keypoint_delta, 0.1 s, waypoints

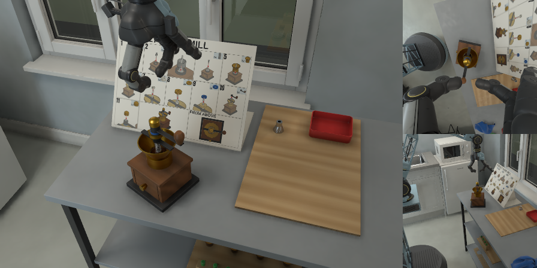R -113 439 680, 0 100 1, 54 -1 84, 26, tips 0 -28 158, 30 118 163, 0 21 160, -30 121 160. Base. Camera 769, -2 66 75, 100 3 0

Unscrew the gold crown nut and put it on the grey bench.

R500500500498500496503500504t500502500i500503497m500502501r500504496
